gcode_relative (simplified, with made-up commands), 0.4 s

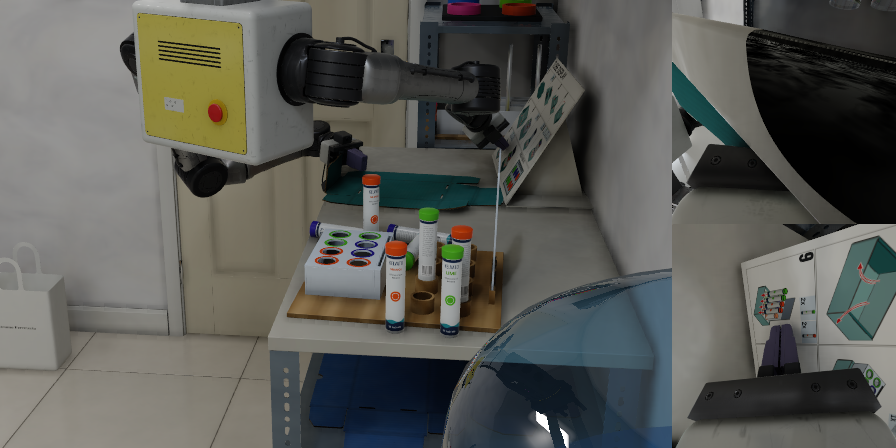R 788 -198 930, 73 -21 -65, 44 -57 69, 0. L 494 25 909, -25 -96 -14, 97 -25 0, 0. Base. Camera -1293 -1208 1528, 76 56 -34, 59 -81 0

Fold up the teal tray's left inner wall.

T1 G91 G1 X-0.5 Y-10.5 Z-1.4 A-0.3 B-0.4 C-0.1 S5.0
T2 G91 G1 X12.3 Y-0.3 Z0.2 A0.4 B-0.2 C-1.6 S0.0
